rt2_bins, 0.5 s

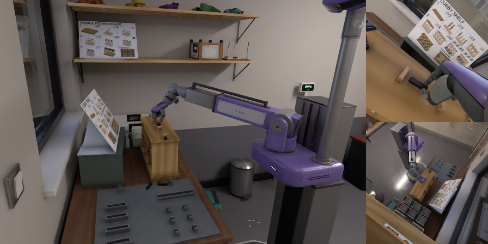R 560 -497 277, 0 1 -100, 100 1 0, 0, tips 15 38 122, 16 60 122, 7 33 70, -8 29 64, -17 31 56. Base. Camera 821 924 757, -27 -91 -31, -96 28 3

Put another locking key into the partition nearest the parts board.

0 128 128 125 127 128 129 255 128 128 128 128 128 128 128 128 128 128 128 128 128 128 128 128 128 128
